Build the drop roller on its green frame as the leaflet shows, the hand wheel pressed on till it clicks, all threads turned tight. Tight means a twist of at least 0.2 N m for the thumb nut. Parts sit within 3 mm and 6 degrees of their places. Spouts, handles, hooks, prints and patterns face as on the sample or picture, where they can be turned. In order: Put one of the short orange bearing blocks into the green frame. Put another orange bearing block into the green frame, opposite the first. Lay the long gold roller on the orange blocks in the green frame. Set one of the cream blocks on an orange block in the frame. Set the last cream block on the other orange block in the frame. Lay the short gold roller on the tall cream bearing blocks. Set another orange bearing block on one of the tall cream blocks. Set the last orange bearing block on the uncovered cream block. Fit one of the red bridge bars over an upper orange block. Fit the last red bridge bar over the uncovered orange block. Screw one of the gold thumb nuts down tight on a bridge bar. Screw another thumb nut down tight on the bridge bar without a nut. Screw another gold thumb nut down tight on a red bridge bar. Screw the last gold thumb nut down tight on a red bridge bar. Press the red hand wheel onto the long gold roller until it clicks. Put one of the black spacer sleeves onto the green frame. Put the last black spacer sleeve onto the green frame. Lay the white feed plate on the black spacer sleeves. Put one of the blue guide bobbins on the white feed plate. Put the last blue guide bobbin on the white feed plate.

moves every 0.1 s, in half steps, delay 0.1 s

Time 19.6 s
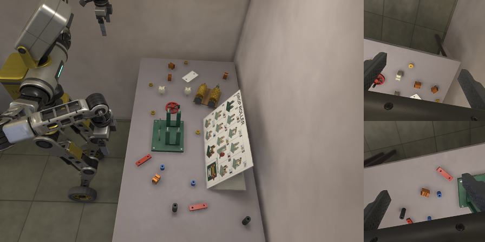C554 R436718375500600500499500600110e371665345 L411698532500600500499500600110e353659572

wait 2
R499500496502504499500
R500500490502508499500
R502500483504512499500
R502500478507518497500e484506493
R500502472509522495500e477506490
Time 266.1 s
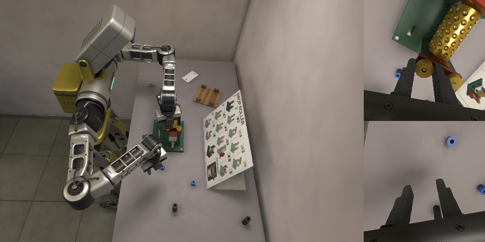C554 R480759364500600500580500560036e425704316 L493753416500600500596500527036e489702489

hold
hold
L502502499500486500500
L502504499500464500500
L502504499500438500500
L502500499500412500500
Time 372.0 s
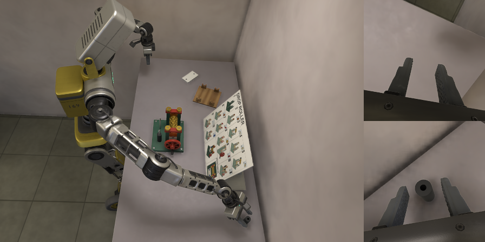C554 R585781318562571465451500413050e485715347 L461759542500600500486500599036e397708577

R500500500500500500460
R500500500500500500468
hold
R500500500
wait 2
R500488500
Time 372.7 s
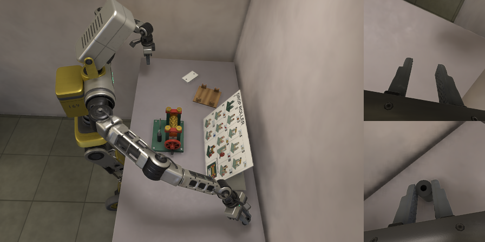C554 R585781318562571465451500413022e485715347 L461759542500600500486500599036e397708577

R500472500
R498444501
R493422508
R485406517e469450468
R476402527e464452465
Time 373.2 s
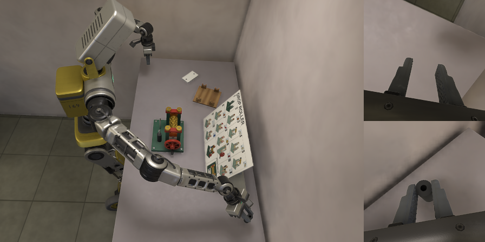C554 R584771319562571465451500413022e482709343 L461759542500600500486500599036e397708577

R466406540e456460464
R457414552
R449422561
R444432568
R441444573
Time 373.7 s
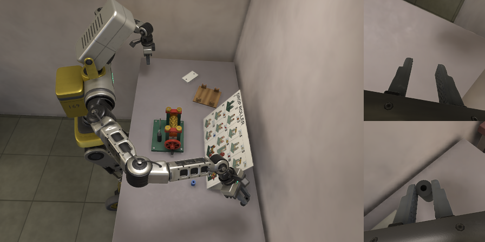C554 R574746331562570465451500413022e470700334 L461759542500600500486500599036e397709577

R436452577
R434460581
R433466582
R431472584501502502500
R431476586e504482505
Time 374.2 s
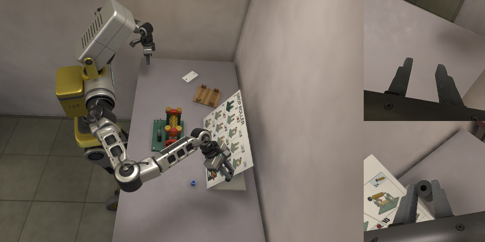C554 R557733351562570465451500413022e463699330 L461759542500600500486500599036e397709577

R429482588
R429484588
R429488588
R429490588
R428494589e537462537
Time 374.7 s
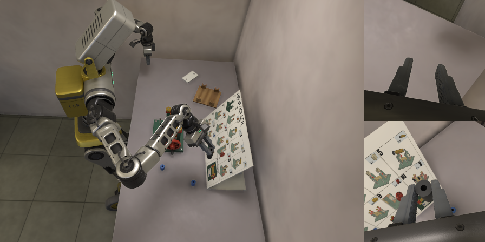C554 R538727374562570465450501413022e466695332 L461759542500600500486500599036e397709577

R429496590500502503500e546454548
R429498590e550450560
R429500590e548442569
R428502589e538422585
R426504590e526406602
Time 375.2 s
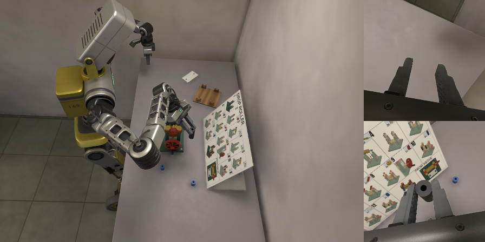C554 R519726398562570464450500414022e478682346 L461759542500600500486500599036e397709577

R426510590e511400616
R428514589e506414626
R428520586e511444629
R429530588e517472633
R432542585
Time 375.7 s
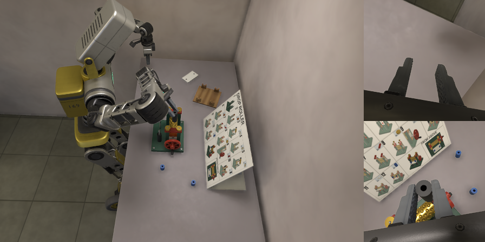C554 R500728421562570464449500414022e482660376 L461759542500600500486500599036e397709577

R436554580
R446566564
R461574547
R478568528
R490556513
